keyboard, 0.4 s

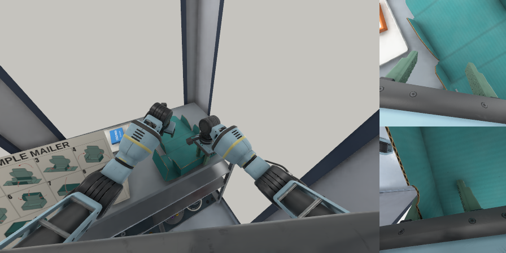R 61 582 403, -11 98 -14, -56 5 83, 50. L -138 493 501, -14 89 43, 96 23 -18, 86. Base. Head -5 42. Camera 599, 0 67 74, 100 0 0

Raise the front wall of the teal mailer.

L> a18 f7 w18 i4 q15 l4
